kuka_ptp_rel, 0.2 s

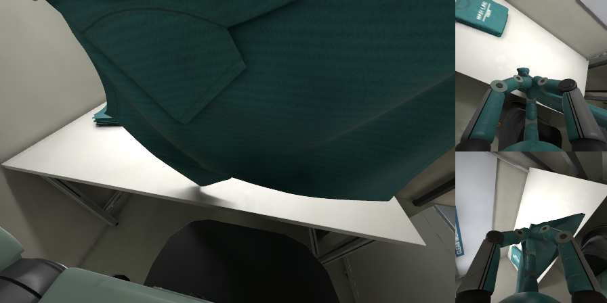R joints 170 45 -99 82 -121 139 -2, 350 -309 615, 72 0 -70, -68 21 -70, 2, tips 0 -10 143, 8 4 143, -8 4 143. L joints 152 57 -78 107 -131 146 -34, 350 317 515, 72 -1 -70, 60 -50 62, 1, tips 0 10 143, 6 -3 142, -7 -4 142. Torso joints 253. Base. Camera 103 16 492, 70 14 -70, 19 -98 0

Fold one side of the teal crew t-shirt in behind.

R: PTP_REL {A1 -0.36, A2 -1.26, A3 2.25, A4 -3.27, A5 -3.19, A6 2.35, A7 -3.07}
R: GRIP(24.5)
L: PTP_REL {A1 1.79, A2 -0.96, A3 -0.31, A4 -1.70, A5 -0.82, A6 0.05, A7 -0.50}
L: GRIP(23.5)
